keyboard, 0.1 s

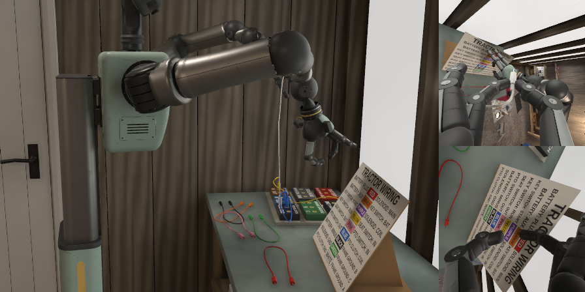R 319 309 1385, 35 93 14, 77 -37 52, 22, tips 0 -21 129, 23 103 129, 0 19 131, -23 97 134. L 239 57 1574, 53 48 -70, -6 -80 -59, 4, tips 0 13 144, 23 -78 145, 0 -9 146, -23 -89 140. Base. Camera 606, 0 19 98, 100 -1 0

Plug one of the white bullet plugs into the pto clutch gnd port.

R> x1 ring 0 -1 1 L> r24 l3 x4
